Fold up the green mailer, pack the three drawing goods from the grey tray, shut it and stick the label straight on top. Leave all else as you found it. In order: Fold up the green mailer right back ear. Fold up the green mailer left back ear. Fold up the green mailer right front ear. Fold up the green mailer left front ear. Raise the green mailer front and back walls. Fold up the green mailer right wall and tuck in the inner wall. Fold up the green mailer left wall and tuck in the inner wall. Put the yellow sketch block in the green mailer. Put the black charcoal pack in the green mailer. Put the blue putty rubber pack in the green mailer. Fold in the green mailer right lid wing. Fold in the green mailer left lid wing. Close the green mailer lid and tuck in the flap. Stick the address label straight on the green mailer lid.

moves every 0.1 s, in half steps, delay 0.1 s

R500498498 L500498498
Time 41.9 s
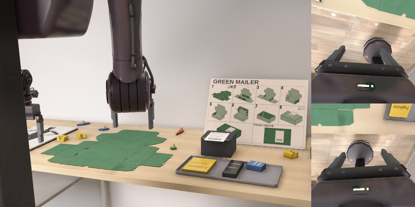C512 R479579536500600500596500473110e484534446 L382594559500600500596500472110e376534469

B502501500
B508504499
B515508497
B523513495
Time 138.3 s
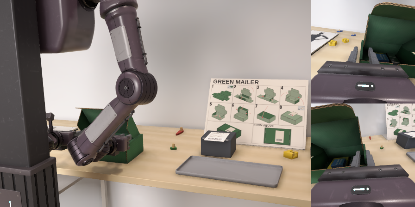C512 R468600583537511592592503462018e485539495 L414599603535515593594495465047e338539550

R517484461478496511540e547456436 L457480506455510501500e385448551
R534484484467496515540e572444443 L466484527447512502500
R541484501462494518540e585440464 L471484535445514503500
R543486504462494518532 L474484536442514502500
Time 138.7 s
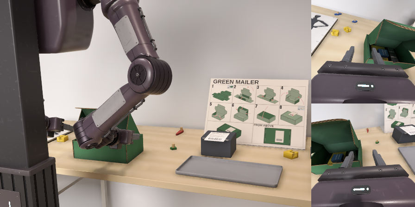C512 R475596578532535588593505464072e500527483 L405595607542548577591483462054e314526565

R540484503462494518500 L473482535442514502500
R538484502463494519500 L474480532446516505500
R538486508462494518500 L482476525456526509500e462382597
R536490520463496515500 L493472514468536513500e478396578
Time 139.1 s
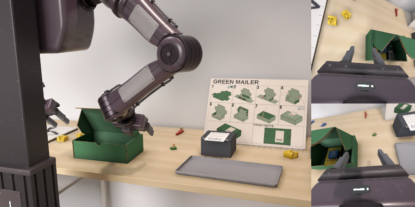C512 R483593579521563574594507467090e518514484 L401591614548575546586471458054e300501586

R532494537468498511500 L500470504481544516500e491424551
R528498553472498505500 L509468494490552517500
R521502563475500502500 L515466490496554517500
R516502567478500500500 L515466490498556516500
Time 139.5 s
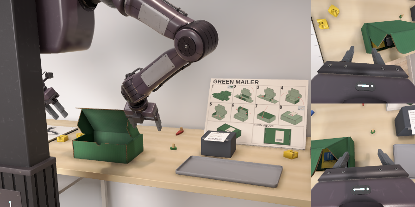C512 R489593591518579558594504466090e525511492 L402584613549585521569477431054e299489594

R514504568480500499500 L515466490496556517500
R513506568480500499500 L518466491496556517500
R499510567480500504500 L520466492496556517500
R485514564478500509500 L520466490496556517500
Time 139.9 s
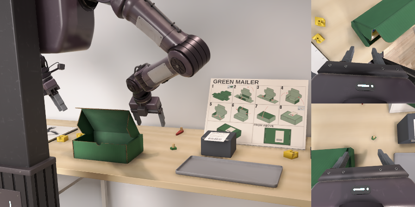C512 R492594607518587546594499465090e518524502 L405576612541591500537483409054e304495600

R467518557476498516500 L527468487498556516500e570550560
R450522546479496523500 L537470485501554519500e593540581
R441526537480496525500 L559478480506548521500e618532595
R441526535480496525500 L582488473513542521500e649514602
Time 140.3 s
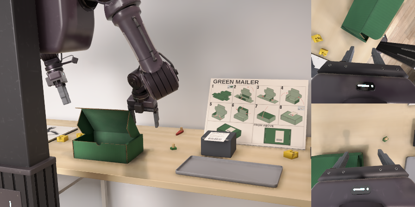C512 R482599618503595531594508466090e496540517 L412570609525596488500488401054e323503616

R443524534482498525500 L596494470518538519500e670478602
R447520530484498524500 L596496470521534520500e682450586
R452516526485498521500 L586498472520528518500e676442556
R459514521488498518500 L572498475519524514500e654440528
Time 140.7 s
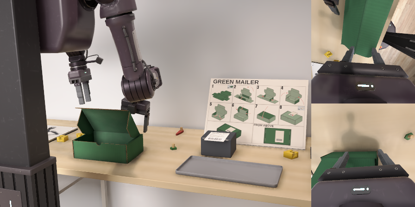C512 R471604626485597518592521465090e482543534 L433570604509600498475501403054e361495634

R467510515490498513500 L555498480515520511500e620450510
R475506512493500509500 L539498484509514507500e585460498
R484504509496500506500 L522498491506508504500e547472498
L509498496
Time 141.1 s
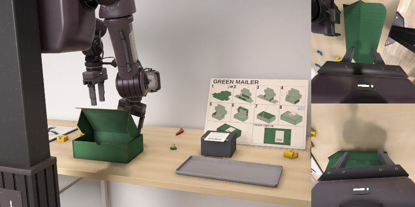C512 R465606629477597512590526465090e478542542 L442570601502600507464507407054e381485635

R497498499 L501498497
hold
hold
hold
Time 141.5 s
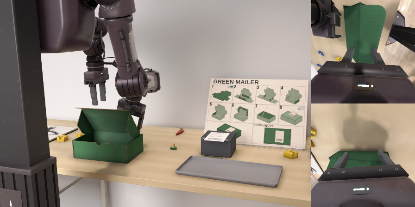C512 R465606629477597512590526465090e478542542 L442570601502600507464507407054e382485635

hold
R501498497
hold
hold
R499502496 L499500498
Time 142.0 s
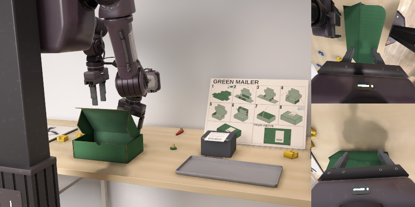C512 R465606629477597512590526465090e478542542 L442570601503600507464507407054e382485635

R493518488494498502500 L504502500
R489534478487496505500 L509506501e509488501
R492532480487496505500 L506514498e513486499
R495522483491496504500 L500524494e510494498
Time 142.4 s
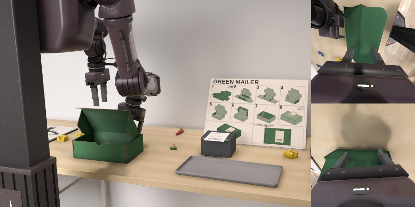C512 R464612626474596505590526465090e478541544 L444572601503600507464507407054e384484635

R496510489 L494534479506500498500e516502496
L487544468511500496500e522512491
R498498494 L487548468513500495500
L490546474514500492500
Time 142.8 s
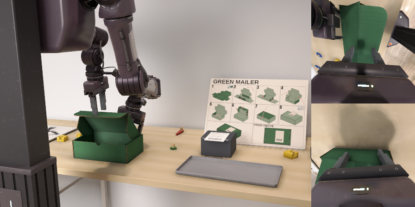C512 R464614625473596503590526465090e478541544 L442581596505599513465514408054e388487633

L494534485521500487500
L497522497527500482500
L500516504529498482500
L501514508527498482500
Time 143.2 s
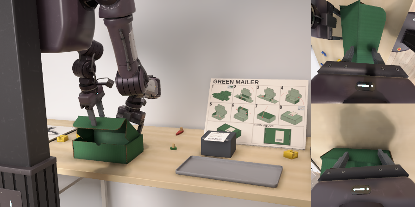C512 R464614624473596503590526465090e478541544 L441587594516594531468535412054e393492629

L503510512524500484500
L503510514521500487500
L504514516512498493500
L505518517
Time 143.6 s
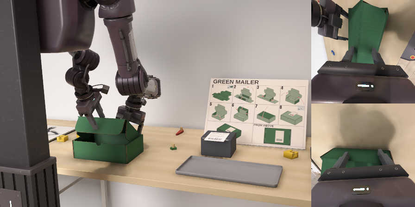C512 R464614624473596503590526465090e478541544 L442590597525587543472549417054e396495627

L504518516e500492504
L503518514504500499500
L500522506511498496500
L497526497516498491500
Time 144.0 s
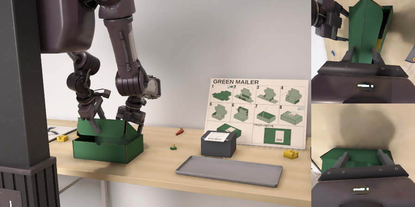C512 R464614624473596503590526465090e478542544 L443594599526585547474553419055e397497626

L494528491517498489500e501548476
L494528491515498490500e487552479
L494518496509498494500e488532487
hold
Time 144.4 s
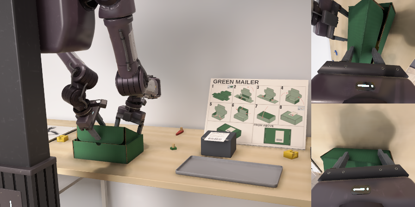C512 R464614624473596503590526465090e478542544 L442599597531577555479562425055e396507621

hold
L495504493487500510505
L496506484475502519500
L496504484470504521500
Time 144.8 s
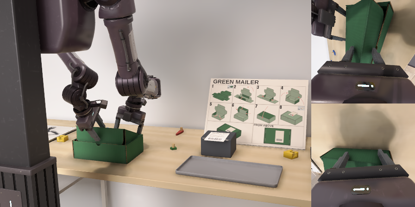C512 R464614624473596503590526465090e478542544 L442600596526584548474554420055e397503623

R504494499502500499470 L495504487467502520500
R522472495513500495500 L496504489467502520500
R544446491523498488460 L496508489467502520500
R565430480530494479460 L496512489471502518500
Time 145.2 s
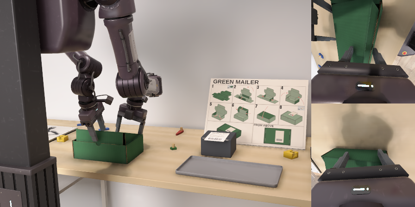C512 R469608624478597512591525468074e480543537 L441601594513596526467529410060e393497628

R583428471536488471462 L496516491474500517500e491494506
R587450458532476461500 L497518493481500512500
R589476449524466453500 L500518494485500506500
R585494444520462449500 L499516496488500503500
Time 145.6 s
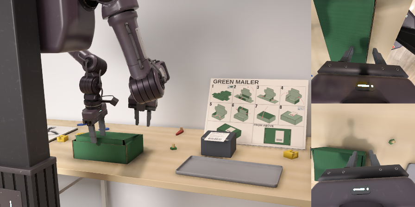C512 R488597615501595532599503488036e498539514 L441605593504599511465512407060e391497628

R581500444518462448500 L497514499
R576502443515464451500 L498514501498500501500
R573502447515466453500 L498512501
R574502448516468455500 L498508501
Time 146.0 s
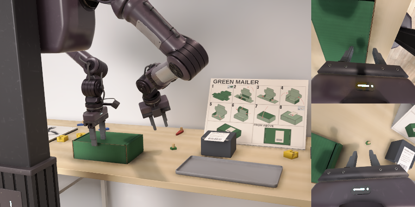C512 R505598603524585547593466514036e525517501 L441608592503600508464509407060e391498628

R579502449515468453500
R580502446517466450500 L496488501
R583500443518466448500 L496464501
R586500441518464448500 L484448513498500501460
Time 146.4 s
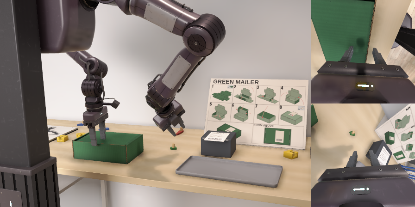C512 R523598591538567564568433530036e531504496 L441604593503600508464509407060e390497629

R584500442517464446500 L461450533496500501460e458454530
R578500447516466448500 L443462551496500501460
R566500454514470455500 L434472561494500502500
R551500462512476465500 L433476564494500502500
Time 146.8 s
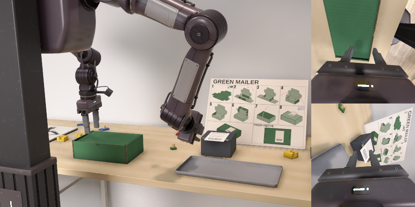C512 R541599579539543581529410534036e531503493 L430595603502600505464506407050e376487636

R536500472509482475500 L435476563494500502460
R523498482507490484500 L439478557494500502465
R510500492 L447482550496500501500e441468502
R501500497 L457486539496500501500e459474499
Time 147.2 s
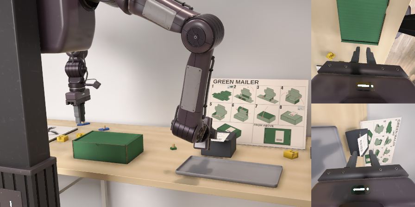C512 R547599575536534587514406531036e529505492 L417591616501600501464502407010e359479638

L470488527e471482499
L479492517
R497498499
hold
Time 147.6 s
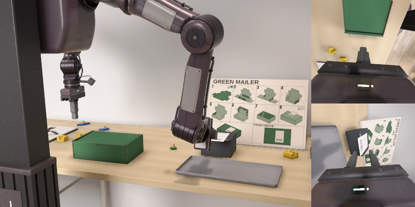C512 R547599575537534587514406531036e529505492 L413589621500600500464500407000e354477637

hold
hold
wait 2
R496498501 L496500500
hold
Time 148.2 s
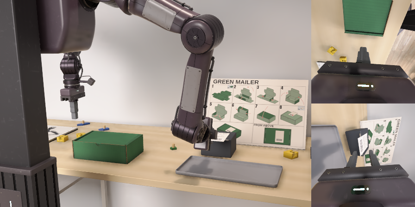C512 R547599575537534586514406531036e529505492 L413589621500600500464500407000e354477637

hold
hold
R507512519
R518524538499498498500
R519522542
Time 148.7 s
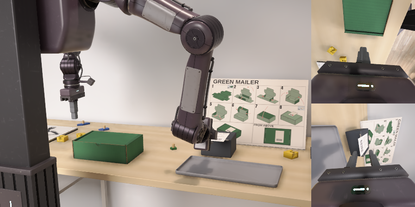C512 R548601578537534587514406531036e528509494 L412589620500600500464500407000e354477637

R516514534 L498500501
R509506527
R505502517
R501500508
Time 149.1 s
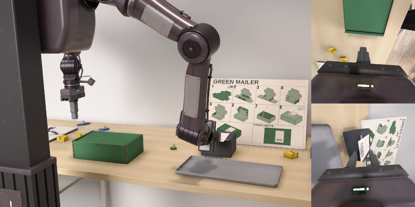C512 R552604586536534587513406532036e527512497 L413589621500600500464500407000e354477637

hold
hold
R499498498500500500464
hold
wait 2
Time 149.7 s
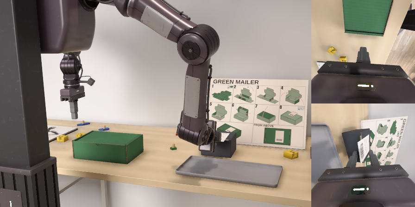C512 R552605586536534587513406532036e527512497 L412589621500600500464500407000e354477637

hold
hold
hold
hold
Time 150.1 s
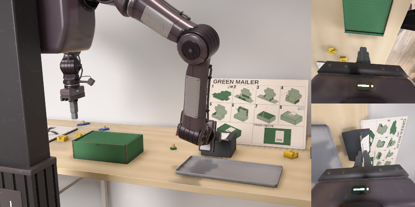C512 R552604586536534587513406531000e527512497 L412589621500600500464500407000e354477637

hold
hold
R496482495
R494462491500500500500
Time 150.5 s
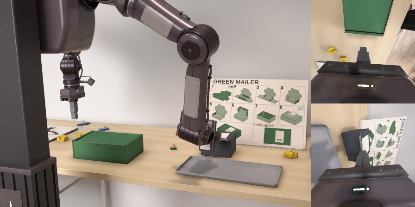C512 R552603586536534587513406531000e528511497 L413589621500600500464500407000e354477637

R489440483506500498500
R479428480511500496500
R452438487511500496500
R420456500507500497500
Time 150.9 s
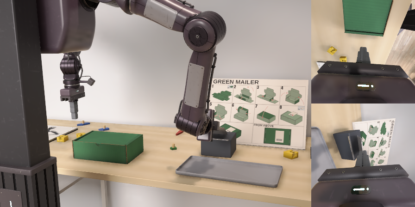C512 R547590583537528589511404526000e531503493 L412589620500600500464500407000e354477637

R401476512506498498500e490518502
R393492517
R389498519
R388500517
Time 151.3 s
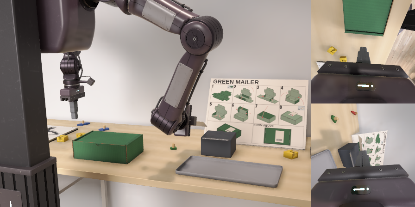C512 R524587586536526589510403524000e527509493 L412589621500600500464500407000e354477637

R392498516
R393498517
R391498518500498500500
R391498518
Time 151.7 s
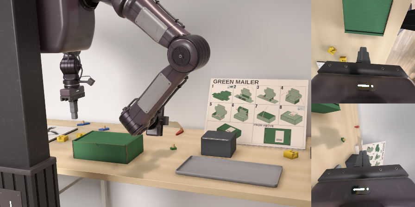C512 R500587590536526589510403524000e518521493 L412589621500600500464500407000e354477637

R391500518
R391500518e422554493
R393504517500498500500e411550488
R394508515e412544501
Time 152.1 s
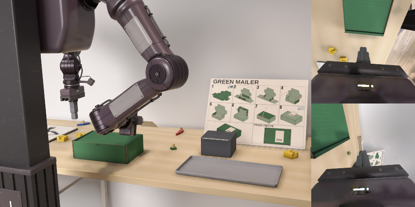C512 R476587595536526590510404524000e500533493 L412589621500600500464500407000e354477637

R395510517e406538503
R397510518e399530500
R408512513e407520499
R422510510
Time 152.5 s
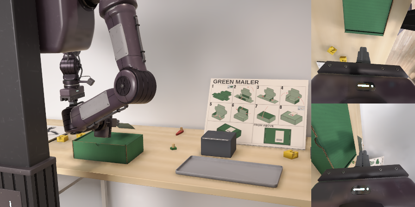C512 R454590599535526590510403524000e479539493 L412589621500600500464500407000e354477637

R443508508500498500500
R461504505
R481502501
hold
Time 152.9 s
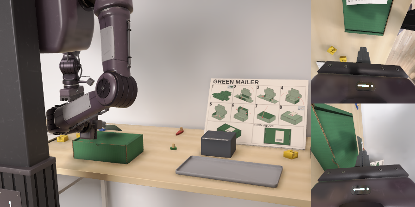C512 R444591600535526590509403524000e471541495 L412589621500600500464500407000e354477637

hold
hold
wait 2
R501500497
R503500497
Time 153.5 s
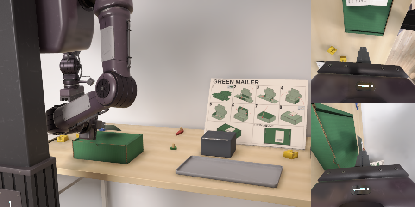C512 R445591600535526590509404524000e471541495 L412589621500600500464500407000e354477637

hold
hold
hold
R500504494 L520504490
R501510491500502500500 L542508481
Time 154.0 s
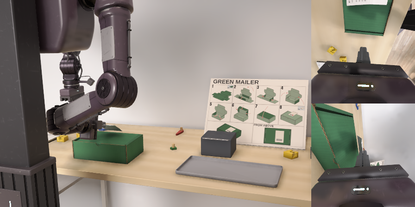C512 R445591600535526590509403524000e471541495 L413589621500600500464500407000e356477637

R501516493 L559512474
R502518495 L568514470
R501520493 L571516467
R499522492 L573516466500502500500e580522489
